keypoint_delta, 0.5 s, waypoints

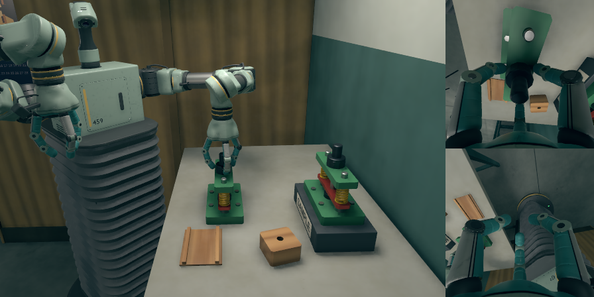R -362 273 680, 1 100 0, -71 1 71, 35, tips 0 -26 146, 22 13 147, -22 13 146. L -8 422 889, 0 100 -3, 75 2 66, 53, tips 0 35 146, 30 -17 147, -30 -17 146. Base. Camera 563, -1 38 92, 100 3 0

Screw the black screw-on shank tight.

R500500500503500497497500503t500501500i500500500m500500500 L500499499495500488505501514t500497500i496502500m506503500 B500500500
